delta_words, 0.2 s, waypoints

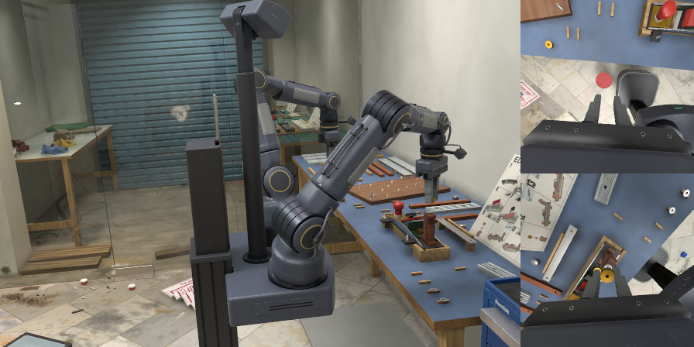R 485 453 1416, 0 100 -1, -70 0 -72, 25. L 237 410 1783, 1 100 -1, 11 -1 -99, 23. Base. Camera 1499, -1 24 97, 100 6 0

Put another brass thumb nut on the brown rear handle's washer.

R down 3 near 1 tipaway 0 close 25 L left 1 away 2 tipaway 0 B500500500
